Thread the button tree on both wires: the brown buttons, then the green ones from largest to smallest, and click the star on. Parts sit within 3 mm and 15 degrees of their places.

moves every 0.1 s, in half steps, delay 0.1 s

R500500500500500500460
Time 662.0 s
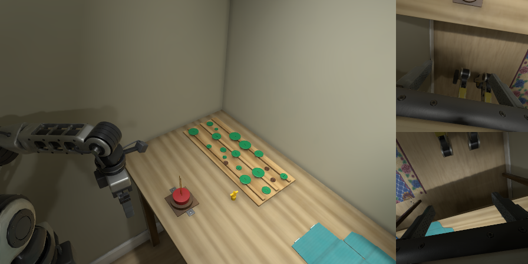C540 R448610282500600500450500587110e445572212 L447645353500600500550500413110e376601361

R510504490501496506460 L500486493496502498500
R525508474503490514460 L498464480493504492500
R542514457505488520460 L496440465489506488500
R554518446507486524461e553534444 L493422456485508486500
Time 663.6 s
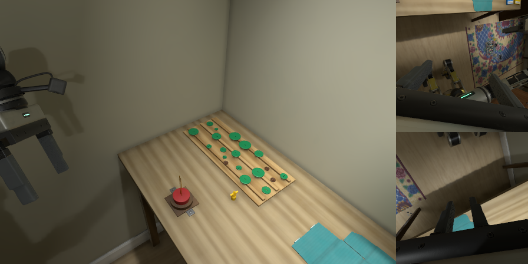C540 R502628241486598514464481591029e466594179 L435582315536584460511453412110e367587353

R578532435489534493500e507514492 L482430420493516488500
R575534434487538494500 L484434419494516490500
R574534432486540492500e514524497 L486436416493514492500
R571532432486540492500 L487438413493512492500
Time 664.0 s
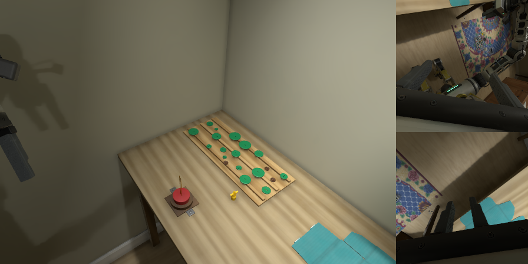C540 R518636226494599509489491599029e467598177 L431566298538579452497449414110e369580345

R562528439487534494500 L488442410493512492500
R547524450490528494500 L490444409493510495500e514466437
R530516467493518495500 L490446409491508496500
R512506484496508498500 L490450409491506496500
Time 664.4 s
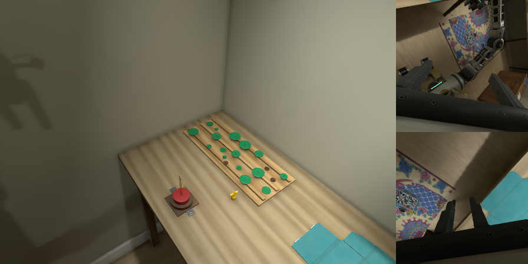C540 R530641214499600501512499599029e470602178 L429554279537575445488445417110e373573332

L489458421494506497500
L490466434494504497500
L492480458
L497492483497502499500
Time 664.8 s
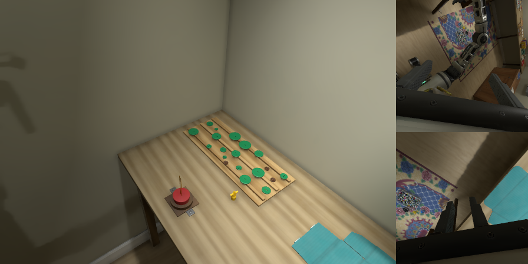C540 R531642213500600500514500599029e470602178 L427545263537571440483441421110e376568318

hold
R501500502
hold
hold
B502500504
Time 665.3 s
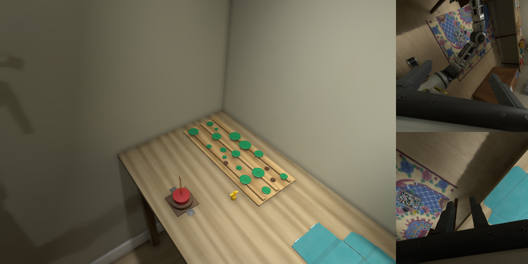C540 R531642213500600500514500599029e470602178 L427545262536571439483441421110e377568317

B508500515
B516500531
R502502503 L503500505 B523501546
B529502557
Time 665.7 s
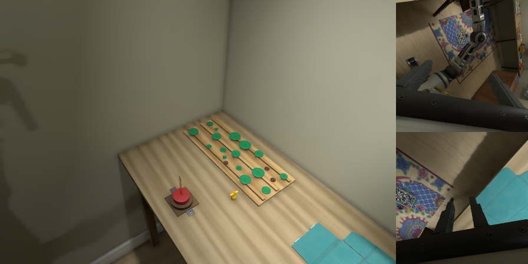C540 R537641226500600500508500600029e476602184 L429545267540571442488441420110e376568318

R500500504 B533502565
B536502570
L500500500500498500500 B536502572
L498500501 B535502569
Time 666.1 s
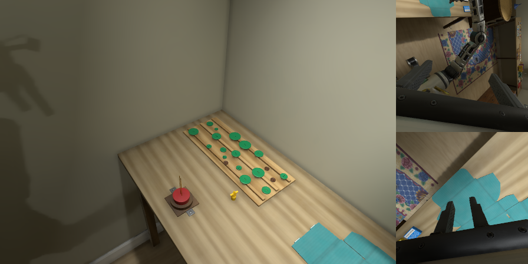C540 R549642268500600500488500599029e497602213 L436545287551571450504441420110e374568326

B532502563
B527502553
B520501541
B513501527
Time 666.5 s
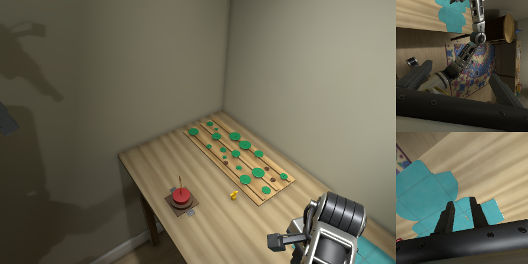C540 R553642307500600500470500596029e512602246 L438545306559570461519441422110e369568333

R500498496 L500500496 B506500513
R501498495 L501500497500502500500 B507500506
B517500511
R501502502 B531501521
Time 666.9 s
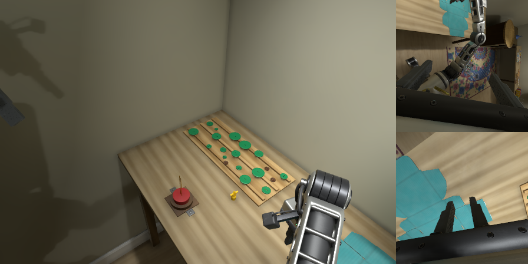C540 R553641316500600500466500594029e515602256 L438545310560571463521441422110e368568335

R500504507 B544501529
B554501536
B560502540
B562502543
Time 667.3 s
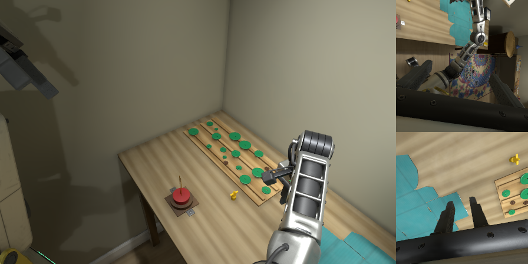C540 R558641348500600500458500591029e525602280 L444545331564571469529441425110e372568348

R499500503 B562503542
B559502540
B552502536
B543501530
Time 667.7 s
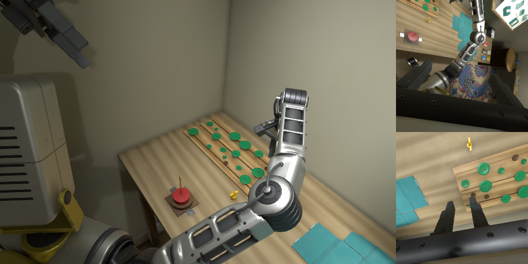C540 R560642391500600500447500585029e535602320 L449545360567570477538441429110e375568367

R500498496 B531501521
B518500512
R501498495
hold
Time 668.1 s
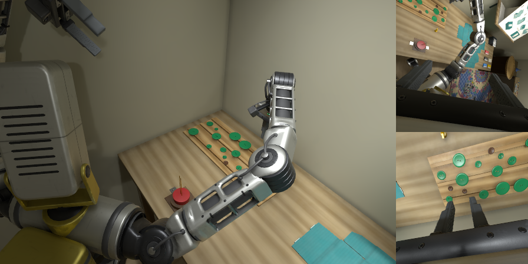C540 R559642410500600500442500582029e539602341 L450545373568570480542440431110e376568378

hold
hold
hold
hold
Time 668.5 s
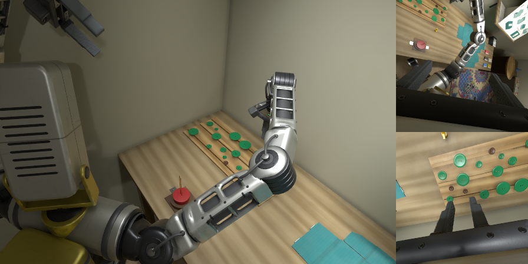C540 R559642408500600500442500582029e539602341 L450545372568570480541441431110e376568378

R506520506
R513544511e511528507
R520560514e513536511
R523566517e511532515
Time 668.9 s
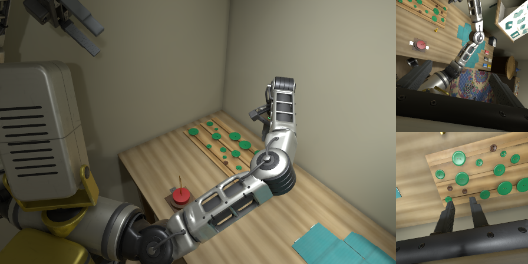C540 R561648410500600500442500582029e540605342 L450545372568570480541441431110e376568378

R523570519e508532518
R521572520e508538518
R519568517e506536519
R515560510
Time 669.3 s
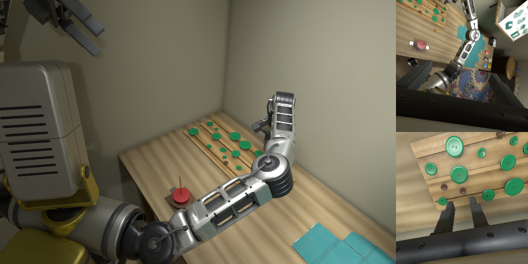C540 R566663414500600500442500582029e542612346 L450545372568570480541441431110e376568378

R508552507
R504546502
R501538502
R500528500
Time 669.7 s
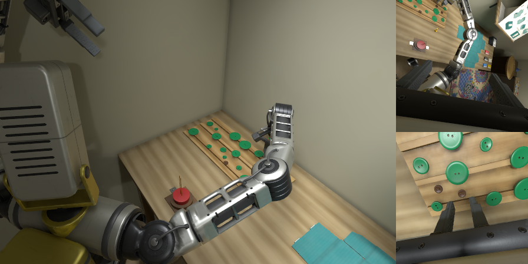C540 R568674415500600500442500582029e543618347 L450545372568570480541441431110e376568378

R500514500
hold
hold
hold
R498514501
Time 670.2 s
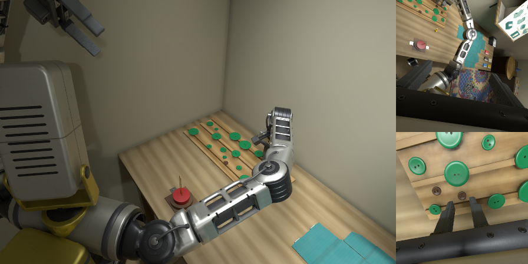C540 R568676415500600500442500582029e544619347 L450545372568570480541441431110e376568378

R498530501
R500538500
R500534500
R499526498
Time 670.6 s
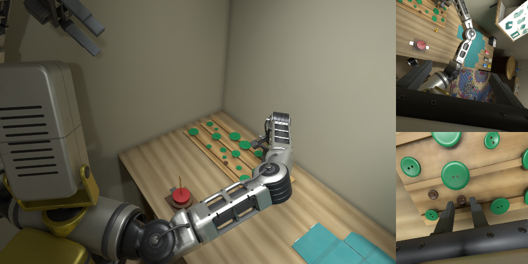C540 R567683416500600500442500582029e544621347 L450545372568570480541441431110e376568378

R500516500
R500508500
hold
hold
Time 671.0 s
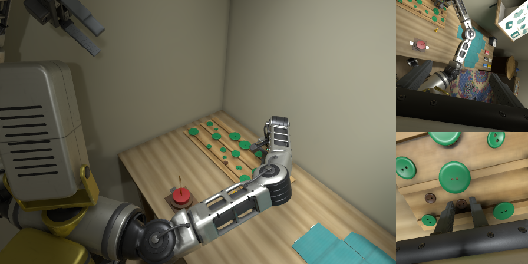C540 R567686415500600500442500582029e545623347 L450545372568570480541441431110e376568378

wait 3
R501500497
hold
R500500500
hold
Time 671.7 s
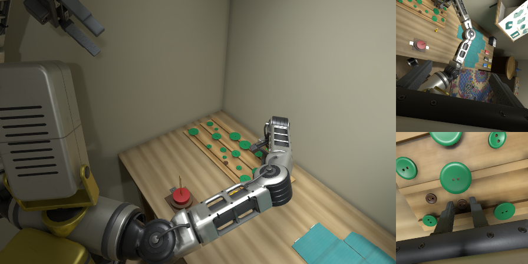C540 R567686415500600500442500582029e545623347 L450545372568570480541441431110e376568378

hold
R500500500500502500485
hold
R500500500500500500500
hold
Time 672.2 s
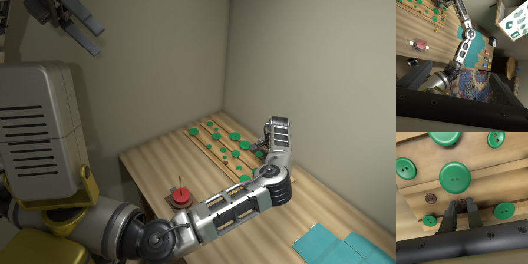C540 R567686415500600500443500582019e545623347 L450545372568570480541441431110e376568378

R499488498
R497464499500500500494
R485444495
R466434485
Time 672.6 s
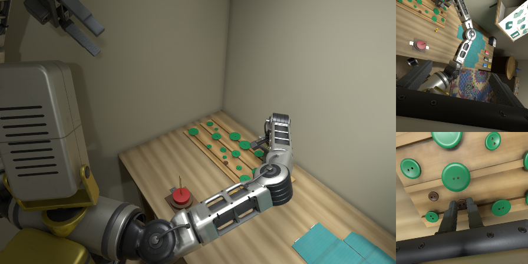C540 R567681415500600500443500582019e545621347 L450545372568570480541441431110e376568378

R445434476
R427440468e506468455
R416446465e504470454
R412450463
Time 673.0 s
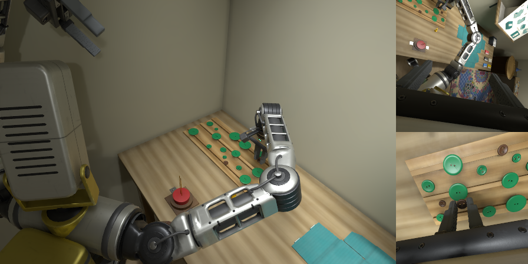C540 R554667409500600501443500582019e546615339 L450545372568570480541441431110e376568378

R412450463
R412450463
R412450463
R412450463
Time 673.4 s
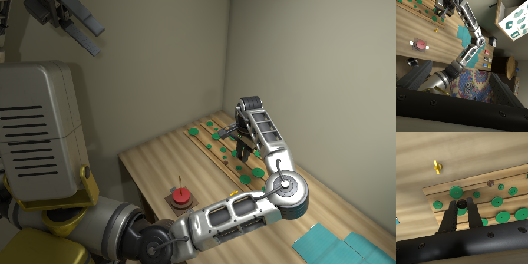C540 R535656401500600501443500582019e546611331 L450545372568570480541441431110e376568378

R412450463e490472490
R410452464e487468494
R412460463e486470496
R416474465
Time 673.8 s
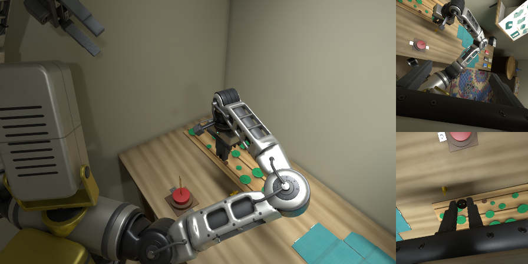C540 R516646393501600500443500582019e545606328 L450545372568571480541441431110e376568378

R425490469
R435500475
R449506479
R461508483
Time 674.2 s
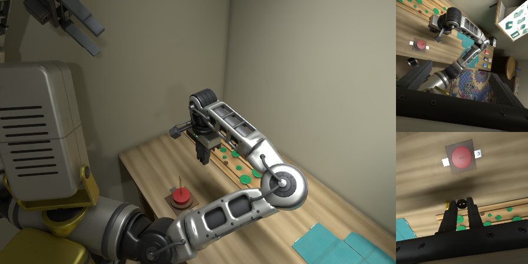C540 R501644387500600500443500582019e542601329 L450545372568570480541441431110e376568378

R475506489
hold
hold
hold
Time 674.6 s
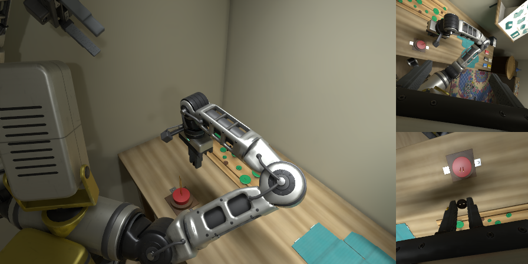C540 R497645385500600500443500582019e542600329 L450545372568570480541441431110e376568378

hold
R483506494
R466512489
R463512487e490484506
R467512487
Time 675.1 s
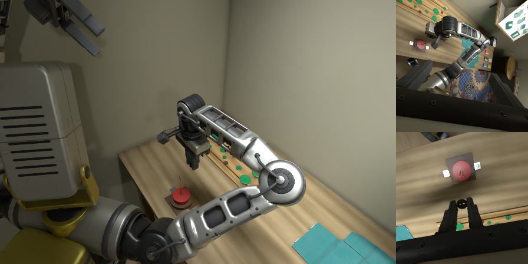C540 R493646384500600500443500582019e541600330 L450545372568570480541441431110e376568378

R472510488
R479508491
hold
R497500499
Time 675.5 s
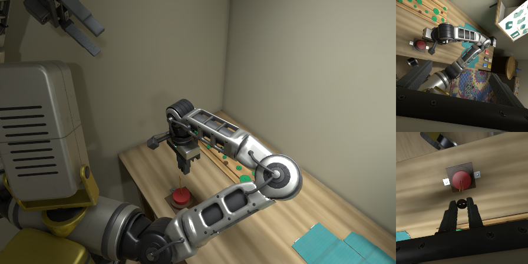C540 R487648381500600500443500582019e539597331 L450545372568570480541441431110e376568378

hold
hold
R490512494500504500500
R481522490500508500500
R486522492
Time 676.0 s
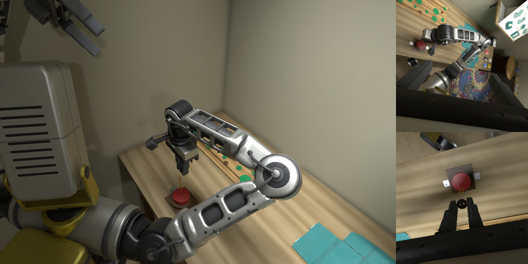C540 R486649381500600500444500583019e539597332 L450545372568570480541441431110e376568378

R495516499
R500514500
R500514500
R500516500
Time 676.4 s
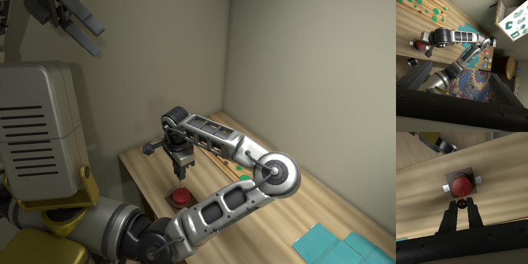C540 R484653380500600500446500584019e539597333 L450545372568570480541441431110e376568378

R500520500
R500532500e502504503
R500544500
R500548500
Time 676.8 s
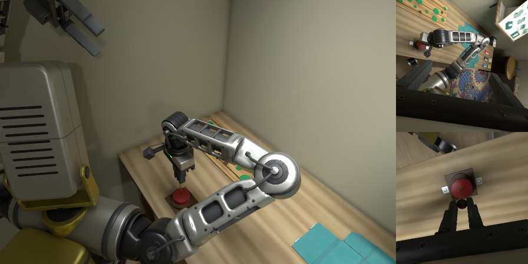C540 R484658380500600500446500584019e540599334 L450545372568570480541441431110e376568378

R500548500
R500548500
R500546500
R500534500
